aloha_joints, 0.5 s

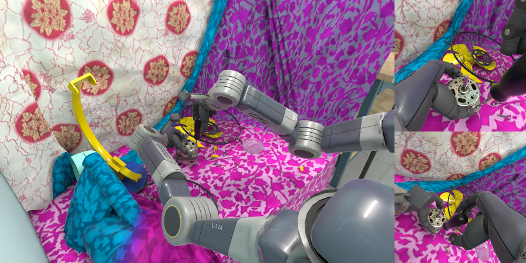R joints -6 59 -37 79 -4 -104 62, 608 -29 187, 16 4 -99, 88 -45 13, 47, tips 15 16 124, 24 77 125, 7 78 125, -10 40 66, -21 39 59. L joints 3 63 -33 28 77 -60 -14, 675 -15 60, -28 -58 -76, -90 43 0, 68, tips 15 -6 125, 24 -88 126, 7 -89 126, -11 -43 56, -22 -42 51. Torso joints 478. Camera 73 441 675, 61 -52 -59, -66 -75 -2
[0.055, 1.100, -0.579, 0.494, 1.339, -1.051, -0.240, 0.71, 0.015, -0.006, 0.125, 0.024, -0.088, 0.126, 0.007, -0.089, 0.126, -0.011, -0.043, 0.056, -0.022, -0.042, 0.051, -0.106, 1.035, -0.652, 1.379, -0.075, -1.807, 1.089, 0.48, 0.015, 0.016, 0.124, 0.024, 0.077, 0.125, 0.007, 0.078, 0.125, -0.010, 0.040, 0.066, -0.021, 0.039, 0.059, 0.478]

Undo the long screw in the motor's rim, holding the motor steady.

[0.056, 1.099, -0.580, 0.496, 1.338, -1.052, -0.238, 0.56, 0.019, -0.049, 0.116, 0.022, -0.067, 0.124, 0.006, -0.065, 0.120, -0.011, -0.043, 0.056, -0.021, -0.041, 0.051, -0.122, 1.064, -0.643, 1.329, -0.057, -1.815, 1.074, 0.48, 0.015, 0.016, 0.124, 0.024, 0.077, 0.125, 0.007, 0.078, 0.125, -0.010, 0.041, 0.065, -0.021, 0.039, 0.059, 0.478]
